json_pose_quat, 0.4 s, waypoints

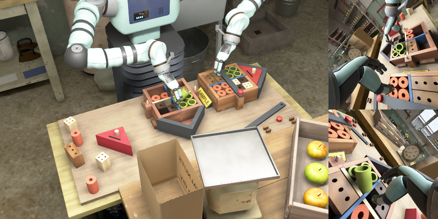R 463 -48 117, 1 0 -100, 98 20 1, 46, tips 13 10 104, 20 69 105, 5 68 105. L 456 163 179, 0 -1 -100, -63 78 -1, 39, tips 13 -13 105, 20 -65 105, 5 -65 105. Base. Camera 1480 -457 1107, -68 25 -69, 38 93 -4
{"right": {"position": [0.463, -0.048, 0.117], "rotation": [0.005, 0.634, 0.774, 0.002], "gripper": 0.046, "thumb": [0.013, 0.010, 0.104], "index": [0.020, 0.069, 0.105], "middle": [0.005, 0.068, 0.105]}, "left": {"position": [0.456, 0.163, 0.179], "rotation": [0.003, 0.334, -0.943, 0.004], "gripper": 0.039, "thumb": [0.013, -0.013, 0.105], "index": [0.020, -0.065, 0.105], "middle": [0.005, -0.065, 0.105]}, "base": [0.000, 0.000, 0.000]}

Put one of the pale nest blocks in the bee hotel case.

{"right": {"position": [0.521, -0.186, 0.121], "rotation": [0.003, 0.592, 0.806, 0.001]}, "left": {"position": [0.456, 0.161, 0.179], "rotation": [0.002, 0.334, -0.943, 0.003], "thumb": [0.012, -0.013, 0.105], "index": [0.020, -0.064, 0.105]}}
